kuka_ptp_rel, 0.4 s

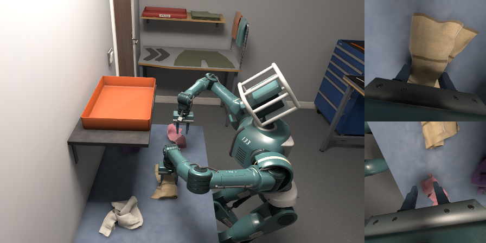R joints 113 55 -100 117 -74 92 -28, 391 -217 152, 0 1 -100, 100 -1 0, 41. L joints 100 17 -111 93 -82 71 -17, 455 36 14, 1 0 -100, 100 0 1, 58. Torso joints 254. Base. Camera 464 979 1028, -5 -83 -56, -100 2 6

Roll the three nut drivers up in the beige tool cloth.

R: PTP_REL {A1 -0.04, A2 -0.05, A3 -0.02, A4 -0.10, A5 0.00, A6 0.00, A7 -0.06}
L: PTP_REL {A1 -0.02, A2 -0.03, A3 -0.03, A4 -0.05, A5 -0.08, A6 -0.04, A7 0.02}
L: GRIP(47.8)
